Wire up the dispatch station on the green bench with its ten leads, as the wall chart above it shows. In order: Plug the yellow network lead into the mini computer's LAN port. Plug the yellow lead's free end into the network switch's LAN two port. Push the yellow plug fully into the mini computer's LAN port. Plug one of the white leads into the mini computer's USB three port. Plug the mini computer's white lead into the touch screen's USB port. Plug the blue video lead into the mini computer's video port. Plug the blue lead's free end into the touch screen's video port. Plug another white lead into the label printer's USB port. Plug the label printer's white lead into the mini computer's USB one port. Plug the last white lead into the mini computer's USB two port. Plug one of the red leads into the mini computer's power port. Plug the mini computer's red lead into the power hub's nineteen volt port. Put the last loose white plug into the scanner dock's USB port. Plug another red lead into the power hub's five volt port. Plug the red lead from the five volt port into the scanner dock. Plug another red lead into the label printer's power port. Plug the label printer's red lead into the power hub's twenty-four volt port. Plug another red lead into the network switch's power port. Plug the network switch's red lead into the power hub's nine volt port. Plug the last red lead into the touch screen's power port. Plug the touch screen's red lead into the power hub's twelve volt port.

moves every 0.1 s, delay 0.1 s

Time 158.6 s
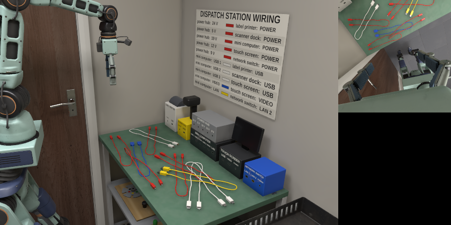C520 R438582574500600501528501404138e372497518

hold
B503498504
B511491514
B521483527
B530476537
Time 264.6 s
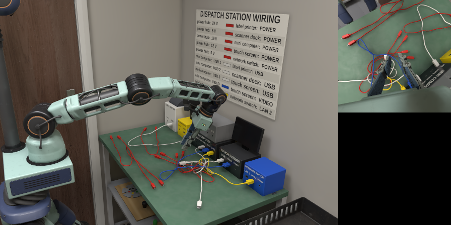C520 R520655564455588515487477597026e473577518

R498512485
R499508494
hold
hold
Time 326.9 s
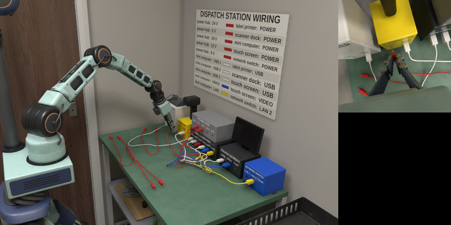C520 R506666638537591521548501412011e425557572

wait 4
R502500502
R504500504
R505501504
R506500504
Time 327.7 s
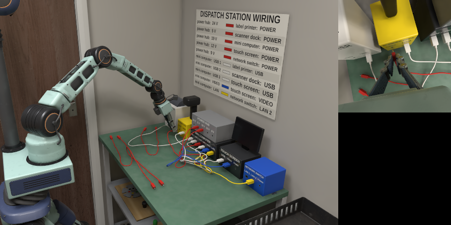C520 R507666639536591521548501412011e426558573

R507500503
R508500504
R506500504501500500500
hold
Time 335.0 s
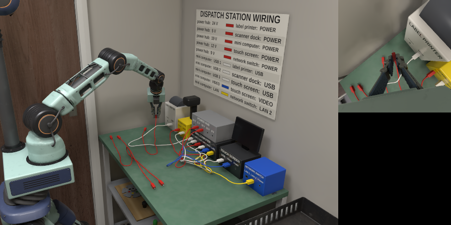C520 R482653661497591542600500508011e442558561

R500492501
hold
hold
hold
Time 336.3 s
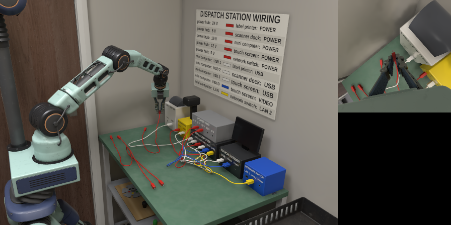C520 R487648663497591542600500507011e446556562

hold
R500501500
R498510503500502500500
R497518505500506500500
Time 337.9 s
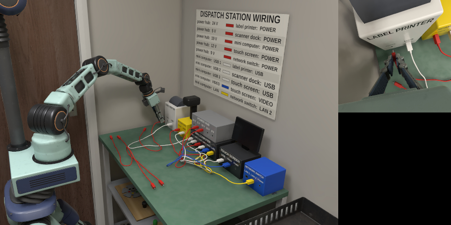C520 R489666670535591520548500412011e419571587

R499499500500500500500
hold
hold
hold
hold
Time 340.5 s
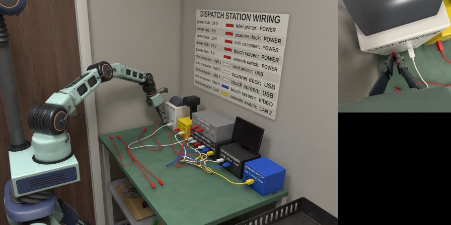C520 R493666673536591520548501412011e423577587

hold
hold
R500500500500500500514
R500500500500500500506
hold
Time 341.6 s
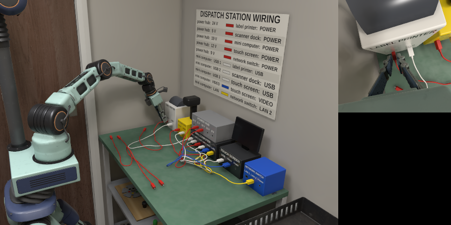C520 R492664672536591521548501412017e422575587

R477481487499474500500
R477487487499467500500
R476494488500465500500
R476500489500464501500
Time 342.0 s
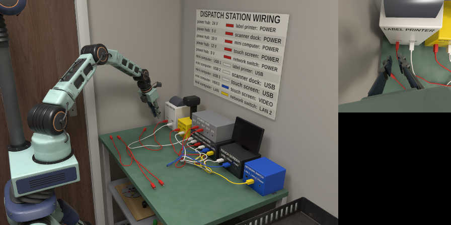C520 R482657666526591533578500438021e421556578

R475503489500465501500
R471506489500473501500
R468510489500482500500
R475513492500490500500
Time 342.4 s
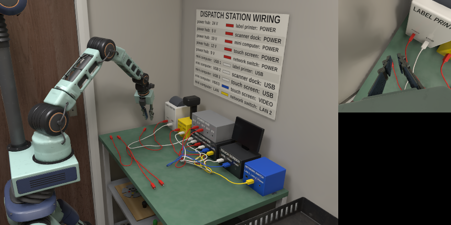C520 R470658661510590541598499478021e431547567

R486514495
R495509498
R498503500
hold
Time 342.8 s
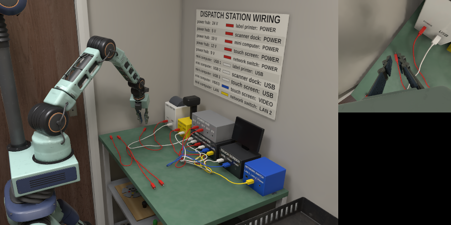C520 R464663660508590542599499484021e431546565

hold
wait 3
R501508499500501501500
R502517499500502501500
R503523500500502500500
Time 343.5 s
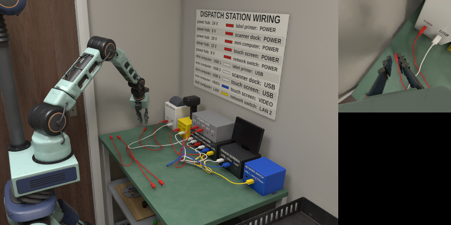C520 R464664659507591542599500483021e432547566

R502524500500502500500
R501520500
R501514500
R500507500
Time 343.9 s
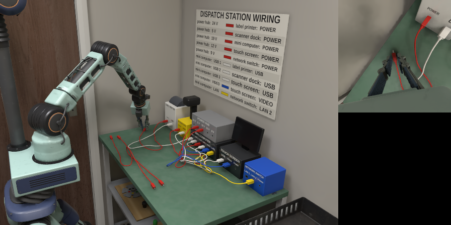C520 R465674659508591541598501480021e434553569

hold
hold
R500502500500500500490
R500501500500500500490
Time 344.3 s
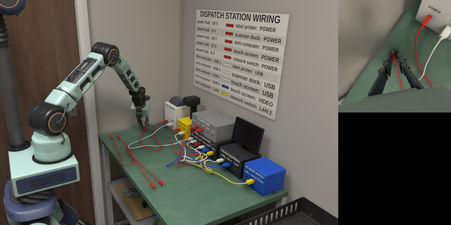C520 R465675659508590542598500480021e434553569

R500501500499500500490
R500500500500500500488
hold
R500500500500500500500
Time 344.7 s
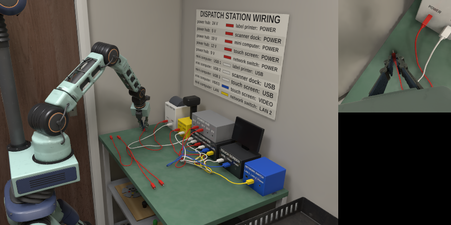C520 R465675659508591542598500480011e434553570

hold
hold
R500487499
R500473498500501500500
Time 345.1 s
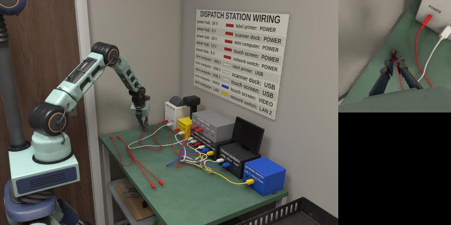C520 R465674659508591541598500480011e434553570

R501455495500504500500
R503446493500508501500
R507443488499512501500
R513447482499514501500
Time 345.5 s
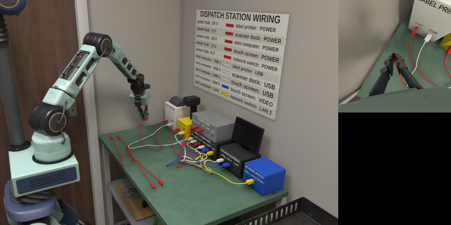C520 R466654657511590541596501472011e428542564

R521456475500516501500
R530468467500518501500
R534483462500519501500
R536493460500519501500
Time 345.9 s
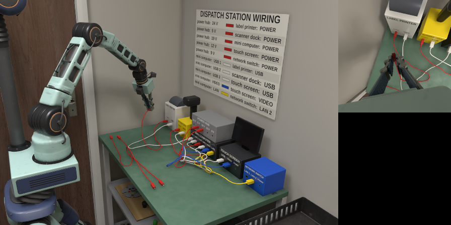C520 R477637645520591537586502449011e421532555

R538498459500519501500e498494493
R539500459500518501500
R539501459500518500500
R540501457499517500500
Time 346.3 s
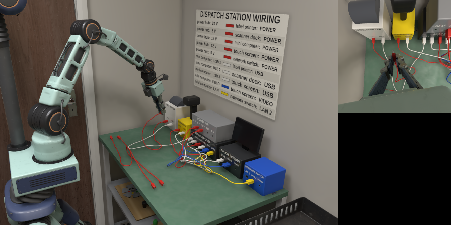C520 R493636627528591531568504427011e421528550

R541503458500515500500
R542506461500513500500
R543513470500510500500
R542518481500506500500
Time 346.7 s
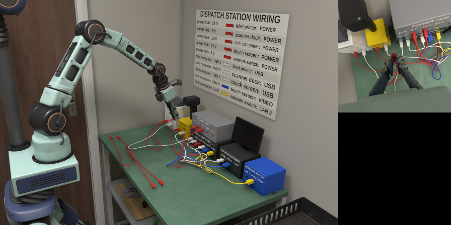C520 R512638609533591525551505414011e426529548

R531519493
R518514501
R508507503
hold
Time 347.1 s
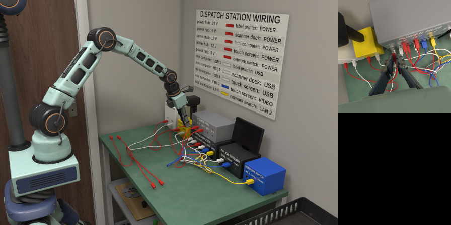C520 R523645607534591523548505412011e436536550

hold
hold
hold
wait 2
R503499502
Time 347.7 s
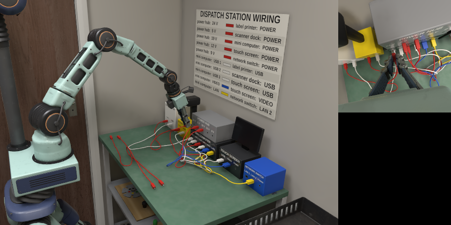C520 R524645607534591523548504412011e436536550

R505498504
R506498504
R506500503
R508500504
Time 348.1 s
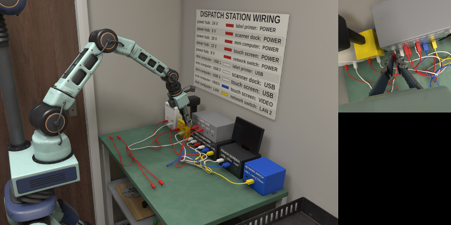C520 R526645608534591523548504412011e437537551

R508500505
R506499504
hold
hold
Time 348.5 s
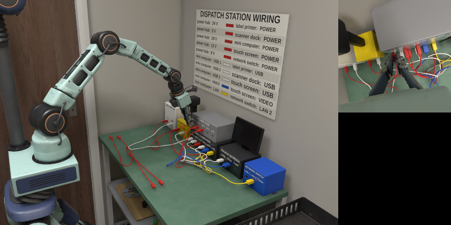C520 R528645609534591523548504412011e439539552

R505499504
R506499504
R507500505
R508500505
hold
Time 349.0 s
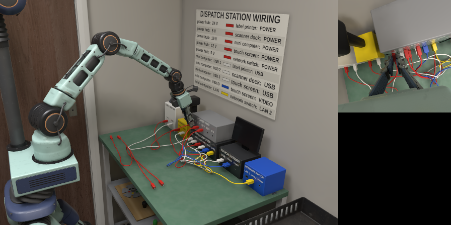C520 R528645609533591523548504412011e440540552

hold
R502500502
R498500500
R498500499
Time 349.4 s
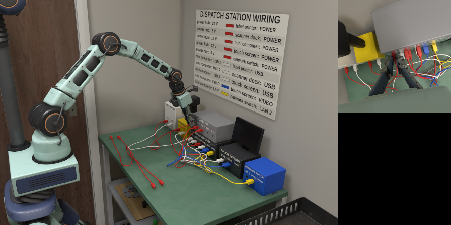C520 R529645610534591523548504412011e440540552

hold
hold
R499499500
R500499501500500501514
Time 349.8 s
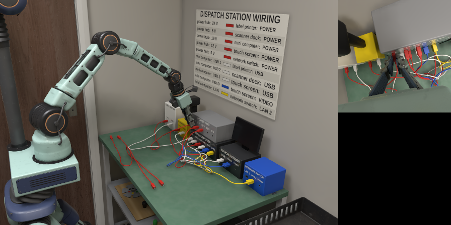C520 R529645609535591524548504412011e439539551

R500499501500500500506
R500500500
hold
hold
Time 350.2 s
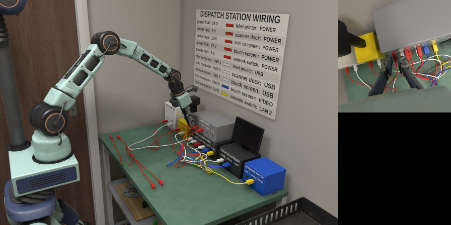C520 R528645610534591523548504412017e439539552

hold
R495491496
R488481489500501500504
R480475477500506500500
R476477466500511500500
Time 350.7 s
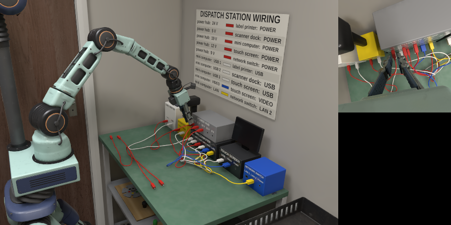C520 R525639606535591523546505412021e436536549

R476483459499516500500
R478490455499519501500
R481496455499522501500
R482499455498524500500
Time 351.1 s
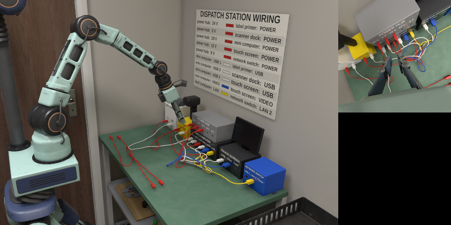C520 R515633588540591514523505403021e422525543

R483501457498525500500
R484502458498526500500
R485502457498527501500
R485502459498527501500
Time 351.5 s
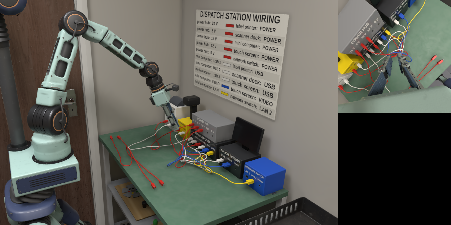C520 R508633569542591497486504401021e412521543

R485503459498527500500
R485503459498526500500
R485504458498526500500e491504510
R485505457498525501500e494505511
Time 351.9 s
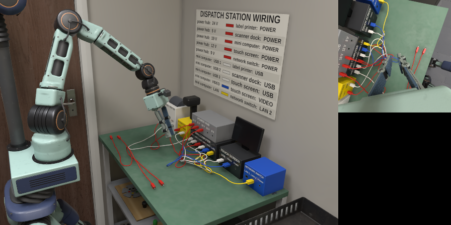C520 R501634551537591480449502414021e406521545

R485510458499524501500
R486517458499523500500
R488528463499520500500
R490537470499517501500
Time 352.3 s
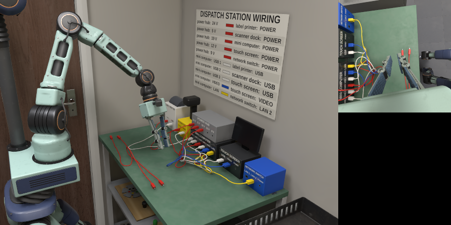C520 R495640533527591468422501437021e406523549

R493544480499512501500
R496543490499507500500
R498534496
R499521500
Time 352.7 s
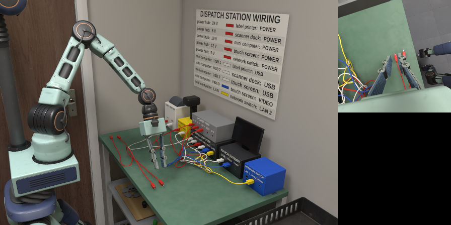C520 R493659525520590463413500451021e416533559

R500510500501500500500
hold
hold
R500499501
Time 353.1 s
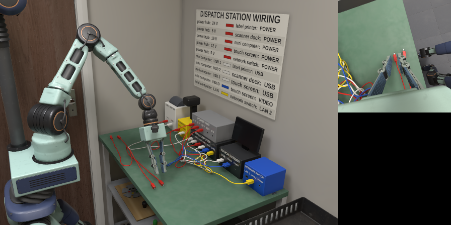C520 R493663525520591463413500451021e419536561

hold
hold
hold
R500508500
R501517501
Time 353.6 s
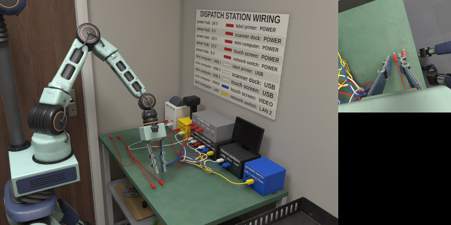C520 R493663525521591463413500451021e419535561

R501523501500499500500
R501524500
R500520500
R500514501
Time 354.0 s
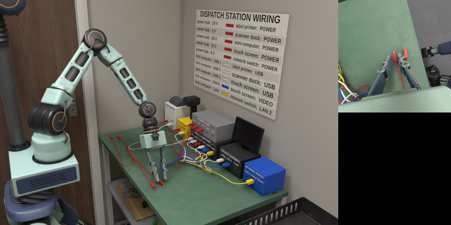C520 R493673525521591463413500451021e424541564

R500507500
hold
hold
R499502500500500500490
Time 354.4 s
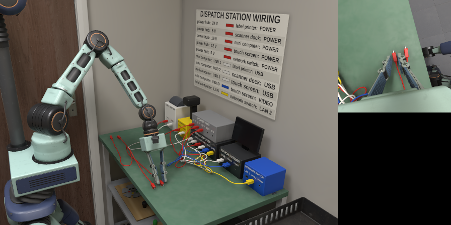C520 R493675525521591464413500451021e426543565

R500501500500500500490
R500501500500500501490
R500500499500500501488
R500500499500500500500
